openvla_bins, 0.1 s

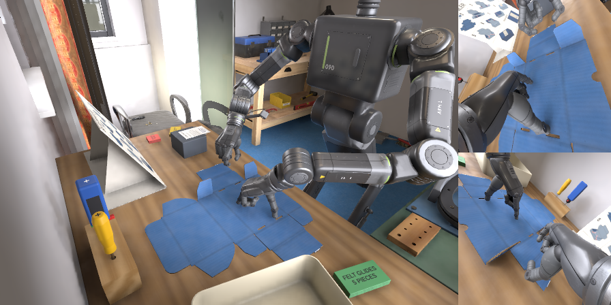R 12 42 913, 3 95 32, -45 30 -84, 30, tips 16 16 107, 16 78 107, 6 44 74, -10 40 66, -21 39 60. L 80 167 778, -2 86 51, 87 26 -42, 74, tips 15 16 121, 15 -104 124, 6 -43 75, -10 -40 66, -21 -39 59. Base. Camera 553, 0 -86 -51

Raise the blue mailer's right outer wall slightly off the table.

128 136 134 127 140 132 79 128 128 128 128 128 128 128 128 128 128 128 128 128 128 128 128 128 128 128 128 128 157 128 128 128 128 128 128 128 128 128 128 128 128 128 128 128 128 128 128
